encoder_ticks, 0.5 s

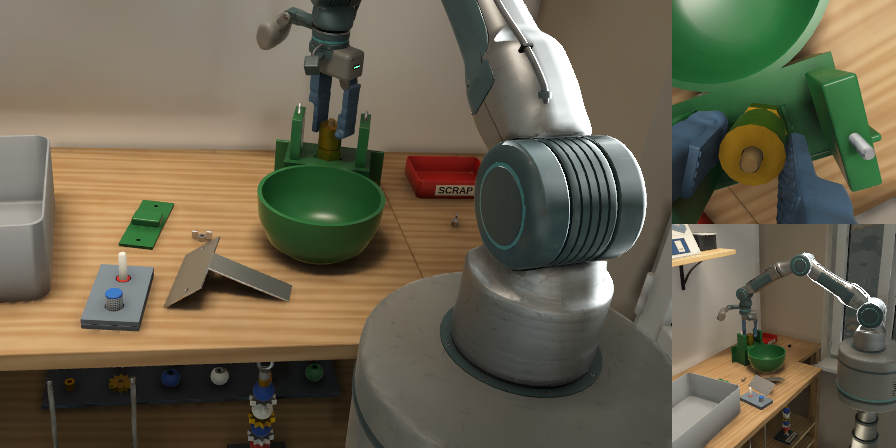R joints -27 54 71 0 55 58, 645 309 155, 1 0 -100, 52 86 0, 40. Torso joints 310. Base. Camera -701 149 741, 86 8 -50, 14 -99 9
1744,2659,2852,2047,2674,2707,40,310,0,0,2048

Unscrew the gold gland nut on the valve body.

1738,2629,2912,2053,2646,1946,31,310,0,0,2048
